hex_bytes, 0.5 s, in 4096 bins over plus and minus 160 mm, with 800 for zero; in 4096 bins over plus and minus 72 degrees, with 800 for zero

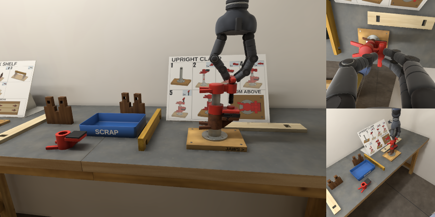R 207 87 630, 0 100 0, 99 0 -15, 11, tips 0 -18 175, 15 15 178, -15 14 178. Base. Camera 311, -1 29 96, 100 3 0

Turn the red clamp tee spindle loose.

80B7FC753800800800D888006B086980094085180093D852800800800
